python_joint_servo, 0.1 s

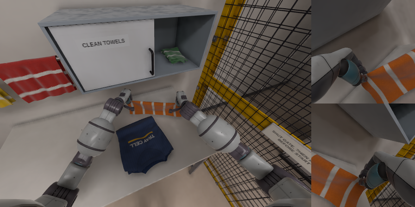R joints 30 37 -40 112 -9 -61 58, 712 -172 163, 47 -2 -88, 88 -5 47, 0, tips 22 44 154, 30 64 155, 6 63 155. L joints 21 24 -18 109 3 -52 26, 734 198 166, 47 -3 -88, -88 5 -47, 0, tips 21 -44 154, 30 -63 155, 5 -61 154. Torso joints 562. Base. Head 0 46. Camera 117 0 764, 69 0 -72, 0 -100 0
right.servo_j([0.532, 0.645, -0.702, 1.955, -0.149, -1.057, 1.017])
right.gripper.move(0.000)
right.move_thumb(0.022, 0.044, 0.154)
right.move_index(0.030, 0.064, 0.155)
right.move_middle(0.006, 0.063, 0.155)
left.servo_j([0.369, 0.411, -0.307, 1.901, 0.051, -0.906, 0.453])
left.gripper.move(0.000)
left.move_thumb(0.021, -0.044, 0.154)
left.move_index(0.030, -0.063, 0.155)
left.move_middle(0.005, -0.061, 0.154)
torso.move(0.562)
base.move(0.000, 0.000, 0.000)
head.move(-0.002, 0.804)

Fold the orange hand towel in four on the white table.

right.move_thumb(0.026, 0.079, 0.139)
right.move_index(0.028, 0.039, 0.144)
right.move_middle(0.007, 0.051, 0.148)
left.servo_j([0.369, 0.411, -0.306, 1.901, 0.050, -0.906, 0.454])
left.move_thumb(0.025, -0.080, 0.139)
left.move_index(0.028, -0.039, 0.144)
left.move_middle(0.007, -0.051, 0.148)
